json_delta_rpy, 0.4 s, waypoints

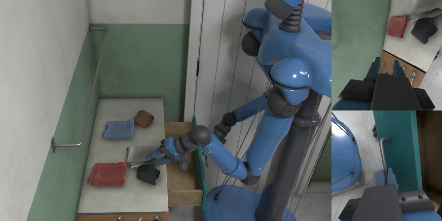R 256 -131 689, 52 29 -80, 84 0 54, 10. L 535 227 1019, 76 -9 -64, -64 0 -77, 39. Base. Camera 543 1187 2014, -4 -79 -62, -100 4 2

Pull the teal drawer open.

{"right": {"position": {"x": -20.5, "y": 0.8, "z": -3.0}, "rotation": {"roll": 2.3, "pitch": 4.0, "yaw": 0.8}, "grip": 0.06}, "left": {"position": {"x": -1.2, "y": -0.4, "z": 0.8}, "rotation": {"roll": 0.0, "pitch": -0.1, "yaw": 0.0}}, "base": {"forward": 0.0, "left": -0.1, "turn_left": 0.0}}
